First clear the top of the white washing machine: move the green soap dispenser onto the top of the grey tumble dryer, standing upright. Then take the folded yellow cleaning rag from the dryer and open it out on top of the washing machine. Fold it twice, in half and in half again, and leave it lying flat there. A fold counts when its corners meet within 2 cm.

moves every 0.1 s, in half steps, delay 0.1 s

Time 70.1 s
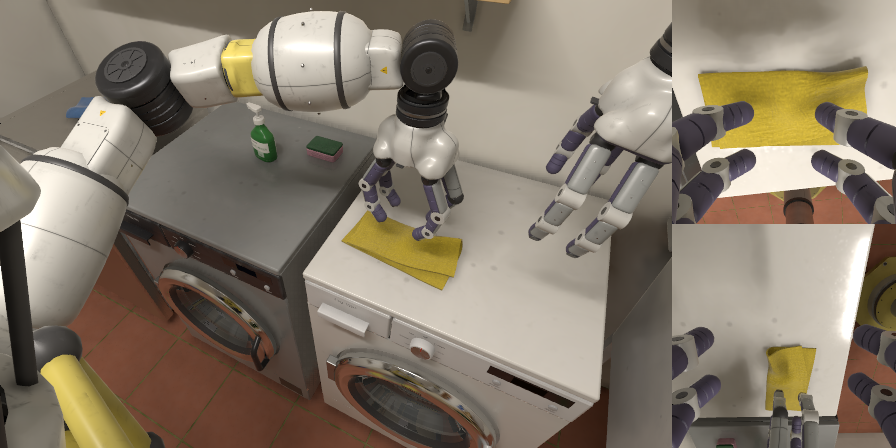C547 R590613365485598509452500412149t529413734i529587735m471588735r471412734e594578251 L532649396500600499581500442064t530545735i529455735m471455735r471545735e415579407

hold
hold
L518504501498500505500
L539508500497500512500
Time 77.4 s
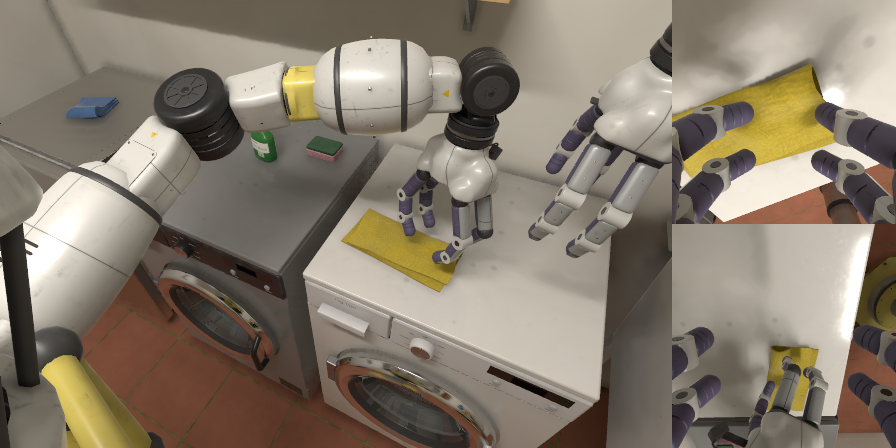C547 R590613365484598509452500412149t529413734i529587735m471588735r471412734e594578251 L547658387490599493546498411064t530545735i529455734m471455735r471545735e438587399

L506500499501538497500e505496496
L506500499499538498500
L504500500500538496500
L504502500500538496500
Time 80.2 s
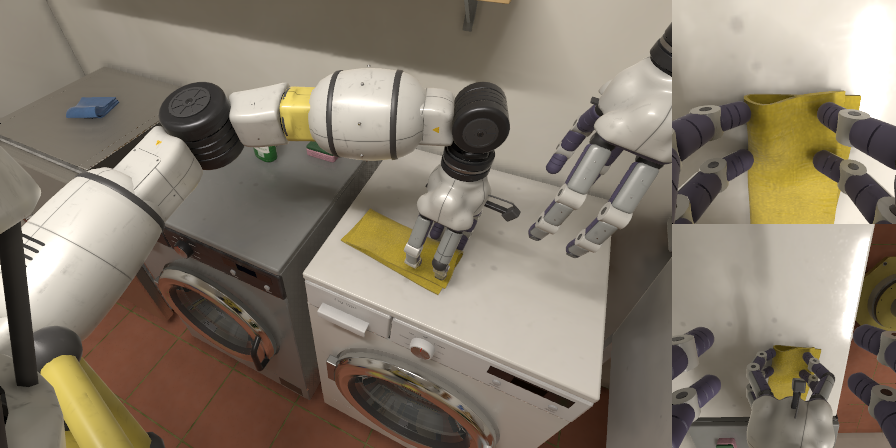C547 R590613365484598509452500412149t529413734i529587735m471588735r471412734e594578251 L549668385497600502441500419072t530549734i529452735m471451735r471548734e436595402

L498502496t500507500i500496500m500496500r500508500
L498502496r500507500
L498502495t500506500i500495500m500495500r500507500
L496502495
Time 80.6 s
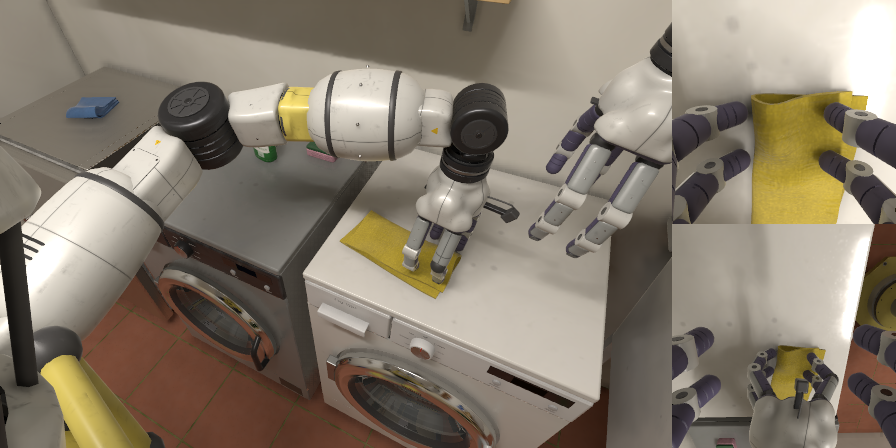C547 R590613365484598509452500412149t529413734i529587735m471588735r471412734e594578251 L549668384497600502441500419082t530556734i529448734m471448734r471555734e436595402

L497502497r500504501
Li500501500m500501500r500502501
L499500498t500496500i500508499m500508499r500494500
L499496498t500490499i500514498m500514498r500486498
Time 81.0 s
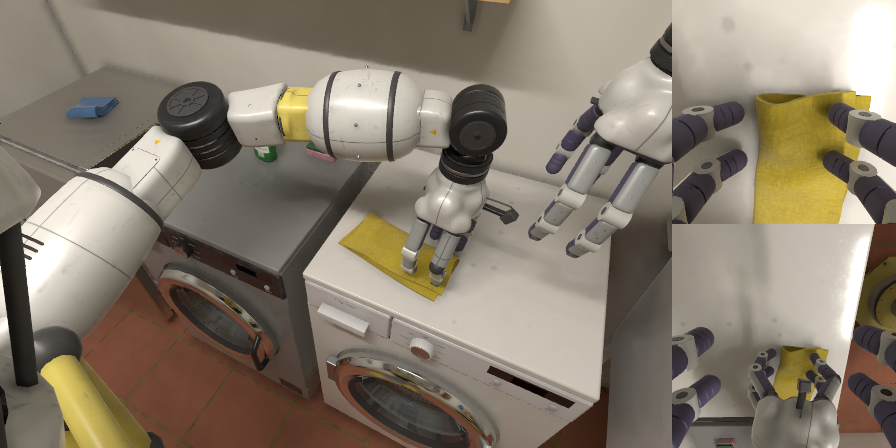C547 R590613365484598509452500412149t529413734i529587735m471588735r471412734e594578251 L548668384497600502441500419088t530559734i529445734m471445734r471558735e436595402

L500488500t500486499i500519497m500519497r500480497
L501472502i500512498m500513498r500486498
L500456500t500506501i500487502m500487502r500509502
L500454500
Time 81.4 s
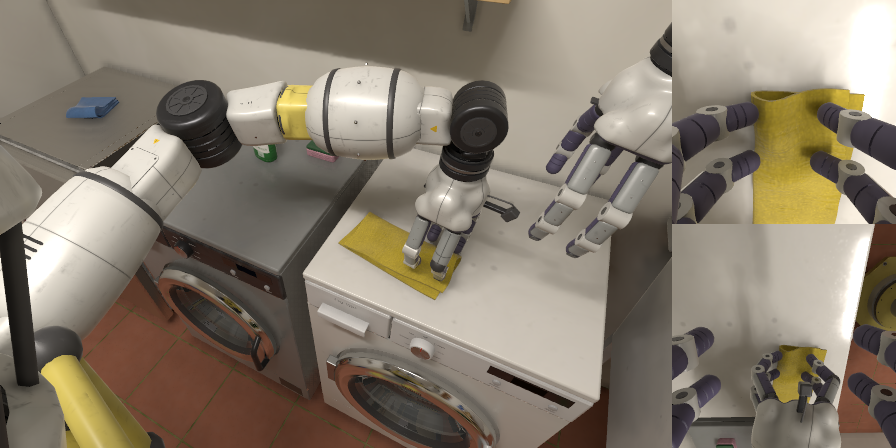C547 R590613365484598509452500412149t529413734i529587735m471588735r471412734e594578251 L548664384497600502441500419057t530545733i529463732m471463732r471541732e436592402

L500462500
L500480500
hold
hold
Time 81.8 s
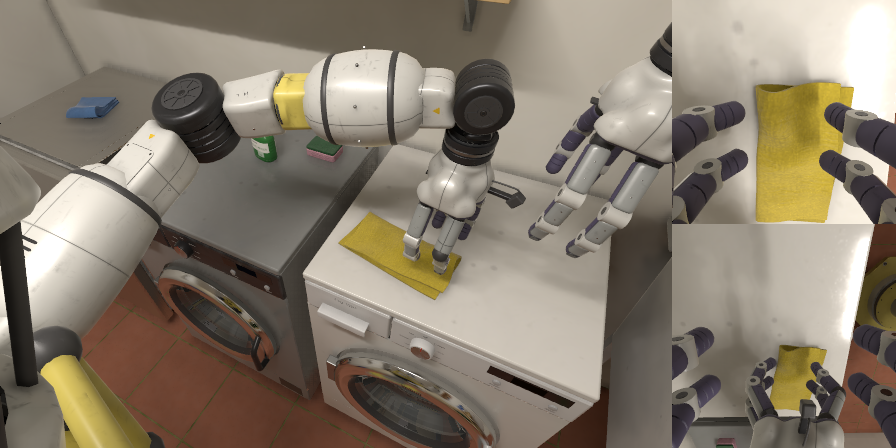C547 R590613365484598509452500412149t529413734i529587735m471588735r471412734e594578251 L548658384497600502441500419085t530555734i529445735m471445735r471555735e436590401

hold
L498502496t500498500i500503500m500503500r500497500
L497504493498500501500t500493499i500511498m500511498r500489498
L493506490497502499500t500495500i500505500m500505500r500495500
L493506490t500496500i500505500m500505500r500495500
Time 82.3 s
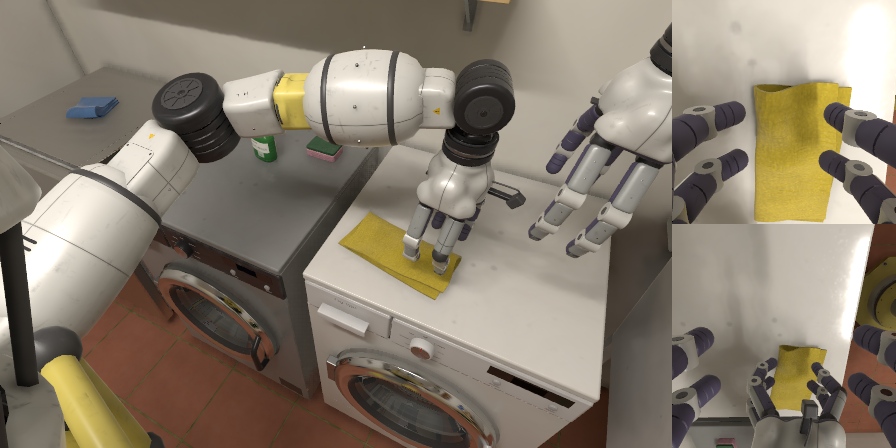C547 R590613365484598509452500412149t529413734i529587735m471588735r471412734e594578251 L548658383497600502441499419075t530551734i529451734m471451734r471549734e435590401

L491504491498502501500t500496501m500502501r500498501
L493504490t500496500i500507499m500507499r500493499
L494504492t500488497i500518496m500518496r500482496
L494504492498500501500t500495500i500504500m500504500r500495500
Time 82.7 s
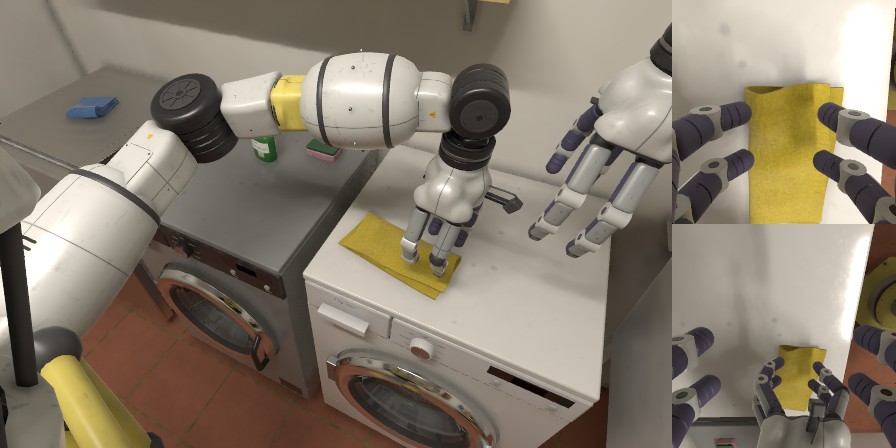C547 R590613365484598509452500412149t529413734i529587735m471588735r471412734e594578251 L546659380497600501440499420065t530546734i529455734m471456734r471544734e434591402

L497502493t500497501i500501502m500501502
L498504495498502501500t500501502i500499502m500499502r500501502
L498514496t500493498i500512497m500512497r500488497
L499524498t500497499i500504499m500504499r500496499
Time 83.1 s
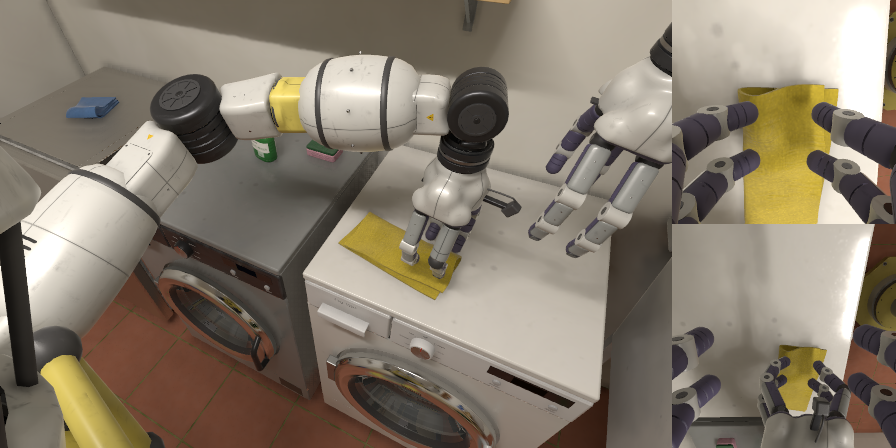C547 R590613365484598509452500412149t529413734i529587735m471588735r471412734e594578251 L546660379496600500439498421054t530541735i529461734m471461734r471539734e434592402

L499528498t500492498i500510498m500510498r500490498
L499526498t500502501i500493502m500493502r500507502
L497522499e495506504
L497518499t500504502r500508502e495500502
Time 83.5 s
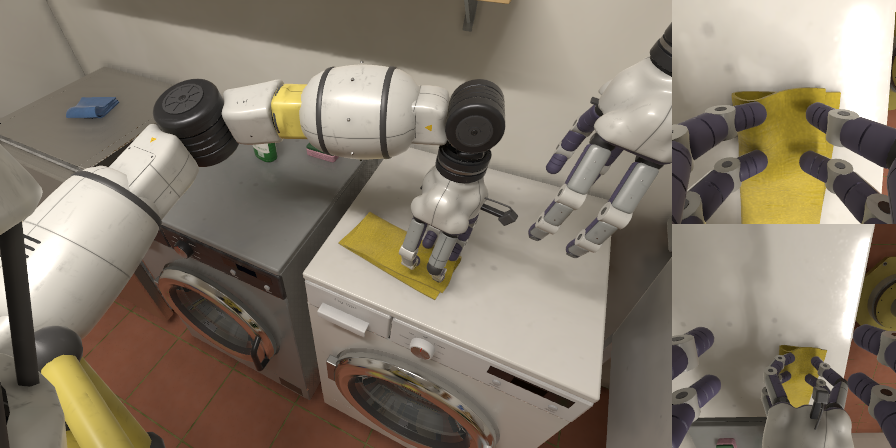C547 R590613365484598509452500412149t529413734i529587735m471588735r471412734e594578251 L545665379496600500439498421044t530536733i529467733m471467733r471533733e434594403

L499514498e496500502
L500510500e499508503
Le499508503
L500504500t500503500i500496501m500497500r500503500
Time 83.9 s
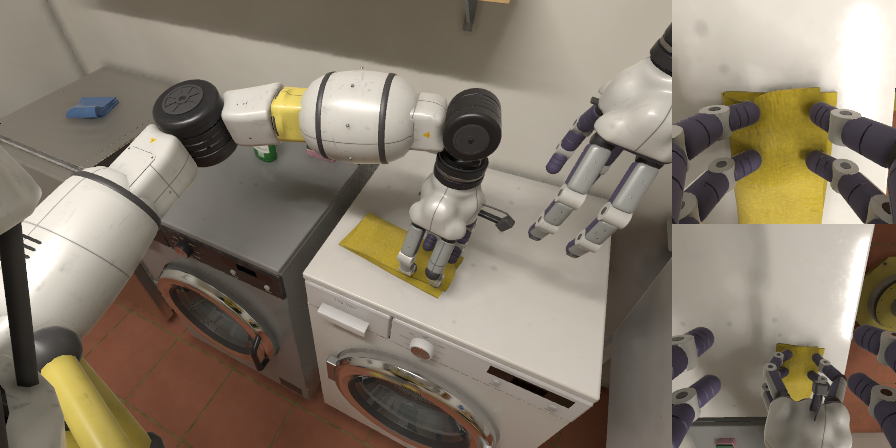C547 R590613365484598509452500412149t529413734i529587735m471588735r471412734e594578251 L545668379496600500439498421051t530539735i529462734m471462734r471538734e433595404

Li500495501m500496501
Lm500496501
Li500495501m500496501r500502500
Lt500503500i500492501m500494500r500504500
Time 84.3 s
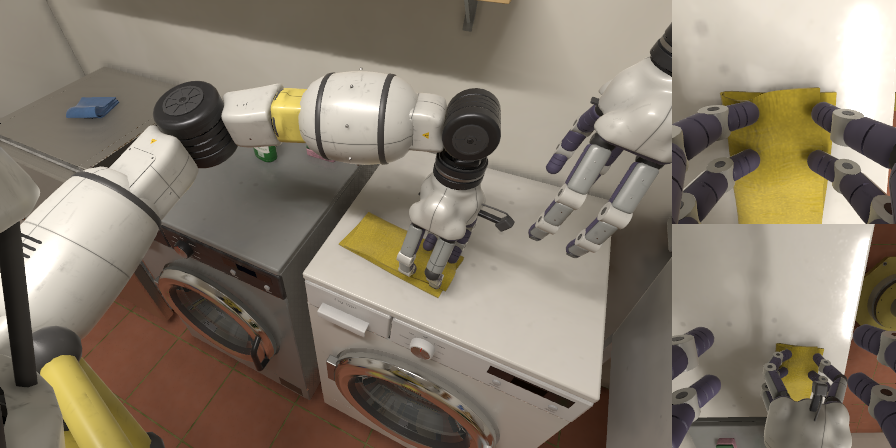C547 R590613365484598509452500412149t529413734i529587735m471588735r471412734e594578251 L545668379497600500439498421056t530542735i529460734m471460735r471541734e433595404

Lt500502500i500492501m500494500
L501504502i500492501m500494500
Lr500501500
Lt500503500i500492501m500494500r500503500
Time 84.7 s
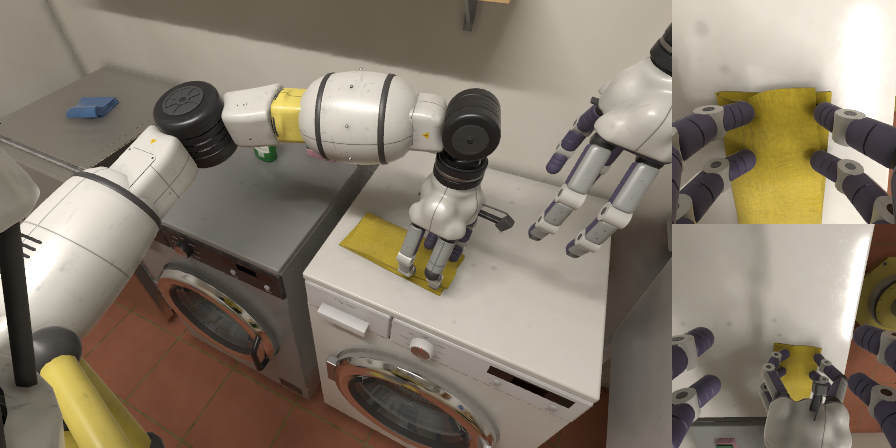C547 R590613365484598509452500412149t529413734i529587735m471588735r471412734e594578251 L545668379497600500439498421063t530543735i529455734m471455734r471544734e433595404

hold
L501502502r500504500
hold
Lt500503500i500494502m500496501r500505501
